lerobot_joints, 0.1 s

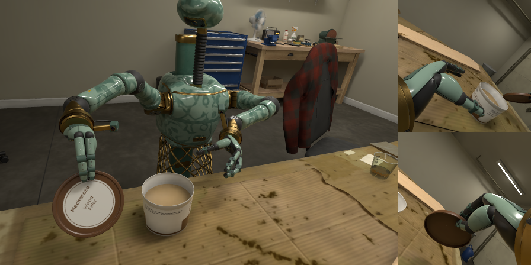R joints 135 23 -40 52 -74 47 82, 578 -421 157, 72 2 -69, 69 2 72, 0, tips 13 29 104, 17 40 104, 5 40 105. L joints 104 6 80 81 19 39 -5, 529 -147 108, 31 -93 -17, -95 -31 0, 81, tips 12 10 103, 18 -89 104, 3 -89 105. Torso joints 417. Camera 975 -398 433, -81 38 -44, 38 92 9
{"right_j1.pos": 134.6, "right_j2.pos": 22.8, "right_j3.pos": -40.4, "right_j4.pos": 52.3, "right_j5.pos": -74.4, "right_j6.pos": 47.3, "right_j7.pos": 82.3, "right_grip.pos": 0, "right_thumb_x.pos": 13.0, "right_thumb_y.pos": 28.9, "right_thumb_z.pos": 103.7, "right_index_x.pos": 17.2, "right_index_y.pos": 40.2, "right_index_z.pos": 104.5, "right_middle_x.pos": 4.7, "right_middle_y.pos": 40.4, "right_middle_z.pos": 104.8, "left_j1.pos": 103.8, "left_j2.pos": 5.6, "left_j3.pos": 79.7, "left_j4.pos": 80.8, "left_j5.pos": 19.2, "left_j6.pos": 38.5, "left_j7.pos": -5.4, "left_grip.pos": 100, "left_thumb_x.pos": 12.5, "left_thumb_y.pos": 10.0, "left_thumb_z.pos": 103.4, "left_index_x.pos": 18.1, "left_index_y.pos": -88.7, "left_index_z.pos": 104.4, "left_middle_x.pos": 2.9, "left_middle_y.pos": -89.0, "left_middle_z.pos": 105.3, "t1.pos": 417.2}

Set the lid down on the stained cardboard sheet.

{"right_j1.pos": 132.5, "right_j2.pos": 24.4, "right_j3.pos": -37.3, "right_j4.pos": 57.3, "right_j5.pos": -68.2, "right_j6.pos": 47.0, "right_j7.pos": 71.1, "right_grip.pos": 0, "right_thumb_x.pos": 13.8, "right_thumb_y.pos": 40.8, "right_thumb_z.pos": 99.7, "right_index_x.pos": 16.5, "right_index_y.pos": 31.9, "right_index_z.pos": 100.2, "right_middle_x.pos": 4.3, "right_middle_y.pos": 34.5, "right_middle_z.pos": 101.4, "left_j1.pos": 104.4, "left_j2.pos": 6.3, "left_j3.pos": 79.6, "left_j4.pos": 81.3, "left_j5.pos": 19.8, "left_j6.pos": 38.2, "left_j7.pos": -5.7, "left_grip.pos": 100, "left_thumb_x.pos": 12.5, "left_thumb_y.pos": 10.5, "left_thumb_z.pos": 103.5, "left_index_x.pos": 18.0, "left_index_y.pos": -89.0, "left_index_z.pos": 104.5, "left_middle_x.pos": 2.9, "left_middle_y.pos": -89.2, "left_middle_z.pos": 105.3, "t1.pos": 417.2}
